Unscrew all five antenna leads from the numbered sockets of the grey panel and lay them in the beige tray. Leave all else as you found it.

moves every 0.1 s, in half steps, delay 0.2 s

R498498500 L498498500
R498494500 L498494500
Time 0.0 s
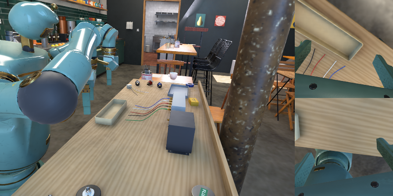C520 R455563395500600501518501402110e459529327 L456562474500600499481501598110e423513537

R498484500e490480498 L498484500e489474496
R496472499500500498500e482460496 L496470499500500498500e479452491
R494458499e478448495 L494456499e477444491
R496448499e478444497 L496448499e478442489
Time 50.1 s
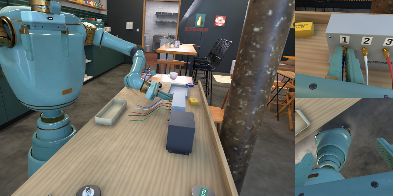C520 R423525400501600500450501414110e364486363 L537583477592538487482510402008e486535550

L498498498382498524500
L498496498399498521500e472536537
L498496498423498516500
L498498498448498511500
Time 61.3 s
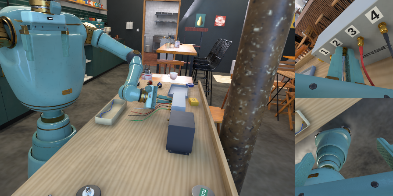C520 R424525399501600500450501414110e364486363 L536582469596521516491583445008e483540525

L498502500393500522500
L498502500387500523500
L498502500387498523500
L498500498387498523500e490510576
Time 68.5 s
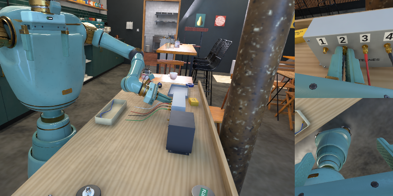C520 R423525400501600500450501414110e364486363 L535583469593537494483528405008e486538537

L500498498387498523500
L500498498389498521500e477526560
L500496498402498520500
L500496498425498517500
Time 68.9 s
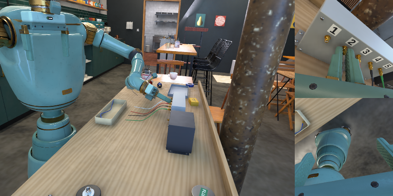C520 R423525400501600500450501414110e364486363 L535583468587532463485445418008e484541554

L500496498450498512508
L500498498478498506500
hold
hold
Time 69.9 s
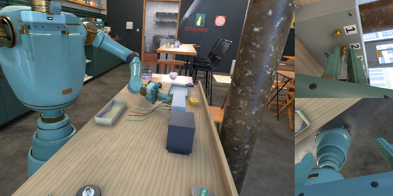C520 R424525399501600500450501414110e364485363 L536582468585518451492412454016e479547561

L500502502600500481500
L500500502613500479500
L499502504613498479500e518478424
L501500504613498479500
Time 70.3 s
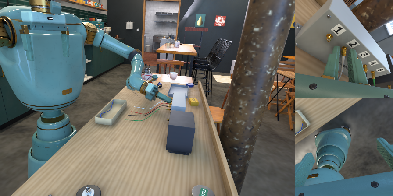C520 R424525399501600500450501414110e364485363 L535583468588534468484458410016e484540552

L501498504615498478500
L499498504613498477500
L498496502609500480500
L498496502590498482500e490504434
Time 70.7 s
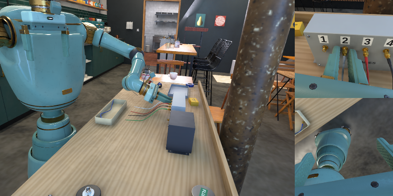C520 R424525399501600500450501414110e364485363 L536583469593536496484532407016e486538539

L500496502562498487495
L500496500532500493500
L498498500511500498497
hold
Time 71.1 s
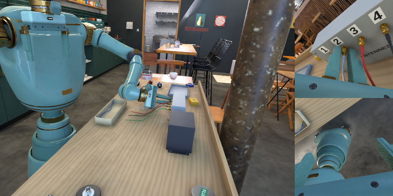C520 R424525399501600500450501414110e364486363 L535582469597521516491584446011e484539525

L498498502500500500497
hold
L498498502496500501500
L498500502474498505500
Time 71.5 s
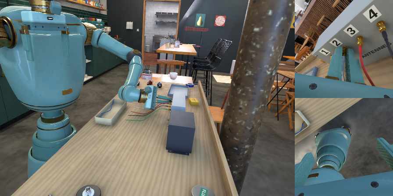C520 R424525399501600500450501414110e364486363 L535582469597519517491587451008e484539524

L498500502451498508500
L498502502421500514500
L498502502400500519500
L498502500389500523500
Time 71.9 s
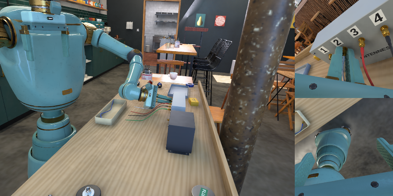C520 R424525399501600500450501414110e364486363 L535583469596525513489576436008e484539527

L498502500387498523500e502498584
L498500500387498523500
L498500500389498523500
L498498500389498523500e479524567
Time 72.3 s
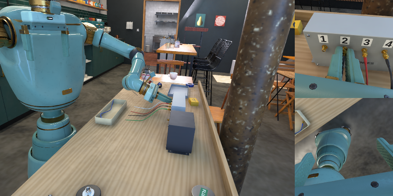C520 R423525400501600500450501414110e364486363 L535583468591538486482507402008e486538544

L498498500391498524500
L498498500410498519500
L498498500435498515508
L498498500465498509500
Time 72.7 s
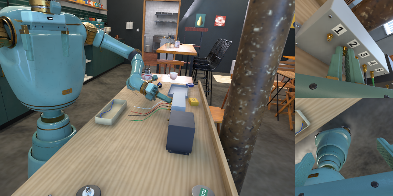C520 R424525400501600500450501414110e364486363 L536582468586527457486430430008e482543559

hold
hold
L500500500504500499500
L500500500524500495500e510484490
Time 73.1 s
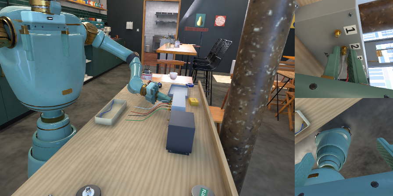C520 R424525399501600500450501414110e364486363 L536582468585518451492412454016e479547562

L500500502547498492500
L500500502577498486500
L500502502600500481500e527466451
L500502502611500479500
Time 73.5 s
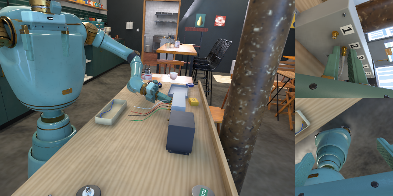C520 R424525399501600500450501414110e364485363 L536582468586523455489421439016e481544560

L499500504613500479500
L499498504613498479500
L500498502615498478500e505494411
L500498502615498478500
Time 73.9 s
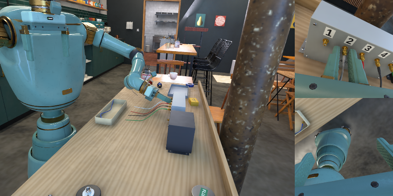C520 R424525399501600500450501414110e364485363 L535583469590537479482488402016e485539548

L500496502609498480500
L498496502587498484500
L498496502564500487495
L498498502534500493500
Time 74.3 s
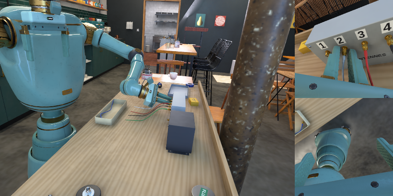C520 R424525399501600500450501414110e364486363 L535583469595529509487567427016e485539530

L500498500511500496497
hold
L500498502496500501497
L500498500476500505500e506490511
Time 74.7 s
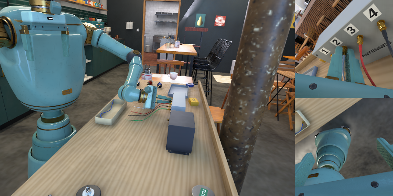C520 R424525399501600500450501414110e364486363 L535583469597519517491587451008e483540524

L500500500451500508500
L500500500421500514500
L500502500400498519500
L500502500389498521500e509492580
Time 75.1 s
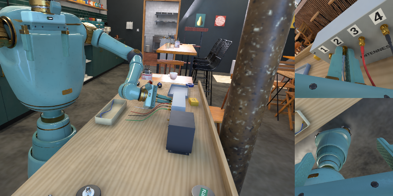C520 R424525399501600500450501414110e364486363 L535583469596525513489576436008e484539527

L500500498387498523500
L500500498387498523500
L500500498387498521500
L500498498387498523500
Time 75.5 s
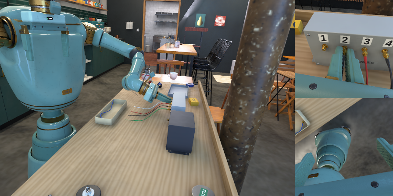C520 R423525400501600500450501414110e364486363 L535583469591538486482507402008e486538544

L500496498393498522500e476528554
L500496498412498518500
L500498500433498514508
L500498500465498509500
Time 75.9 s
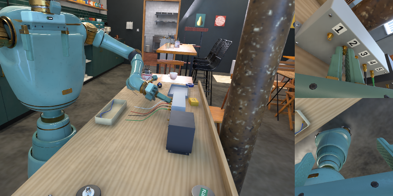C520 R423525400501600500450501414110e364486363 L535582468586527457487431429008e482543559

L500500500489498504500
hold
L500500502504500499500
L500500502524500495500
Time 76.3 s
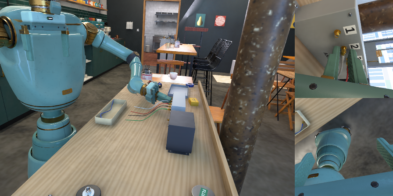C520 R424525399501600500450501414110e364486363 L536582468585518451492411454016e479547561

L500500502549500490500
L500500500577498486500e526466467
L500502502600498481500
L500502502611500479500
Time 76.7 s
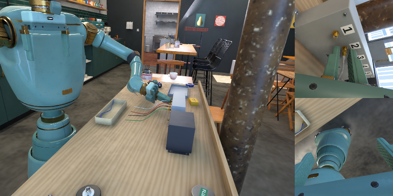C520 R424525399501600500450501414110e364486363 L536582468586523454489422439016e481544560

L499500504613500479500e518478424
L499498504613498479500
L500498502615498480500
L500498502615498480500
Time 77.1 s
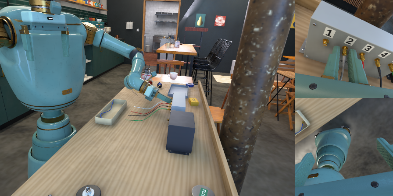C520 R424525399501600500450501414110e364485363 L535583469590537479482489402016e486538548

L500496502609498478500
L498496502588500482500e488506434
L498496502564500487500
L498496502534498493500
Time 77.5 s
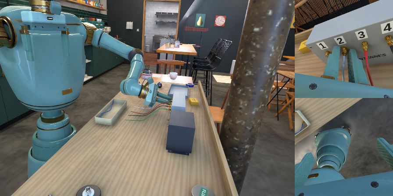C520 R424525399501600500450501414110e364485363 L535583469595528509487567427016e485539530

hold
hold
L500500500
L500500500500500500495
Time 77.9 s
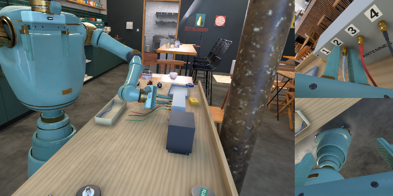C520 R424525399501600500450501414110e364485363 L535582469597519517492587451016e483540524

hold
L500498500500500500496
L498498500500500500497
hold
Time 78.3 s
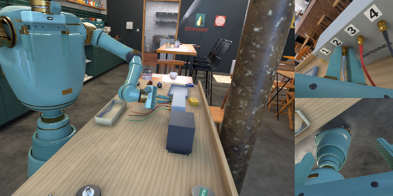C520 R424525399501600500450501414110e364485363 L535582469597519517492587451009e483540524

L500498502498500500497
hold
hold
L500498502498500500500
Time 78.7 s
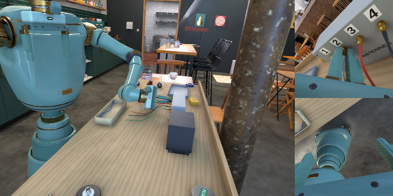C520 R424525399501600500450501414110e364485363 L535583469597520517491586450008e483540524

L500500500477500503500
L500500500451500508500
L500502500423500514500
L500502500400500519500e515488571
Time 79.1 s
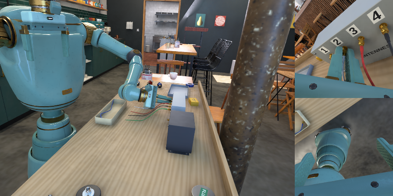C520 R424525399501600500450501414110e364485363 L535583469596523515490580440008e484539525

L500502500389500521500
L500502500387500523500
L500502498387498523500
L500500498389498523500e486514573
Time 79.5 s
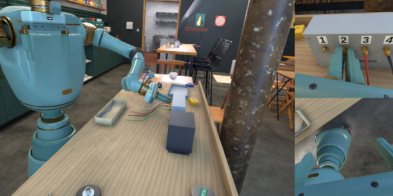C520 R423525399501600500450501414110e364486363 L535583469592537490482517403008e486538539

L500500498387498523500
L500498498393498522500
L500498498414498518500
L500498500437498515508e482524519
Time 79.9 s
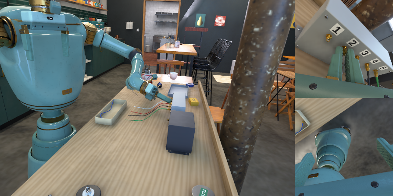C520 R423525400501600500450501414110e364486363 L535582468587529459485437424008e483541556

L500500500465498509500
L500500500
hold
L500500500506500499500
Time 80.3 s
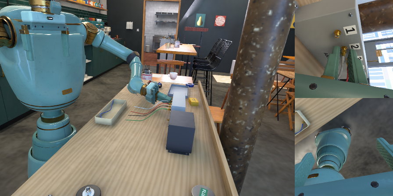C520 R424525399501600500450501414110e364485363 L536582468585517450492411455016e479546561

L500500500524500495500
L500500502547500490500
L500500502577498484500
L500502502600498481500e529464449
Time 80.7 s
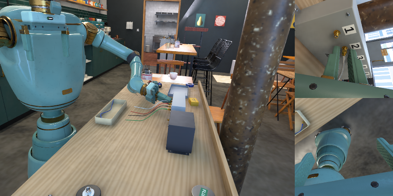C520 R424525399501600500450501414110e364485363 L536582468586521453490418444016e480545561

L500502502611500481500
L499500504615500480500
L499500504615498478500
L499498504613498477500e502496413
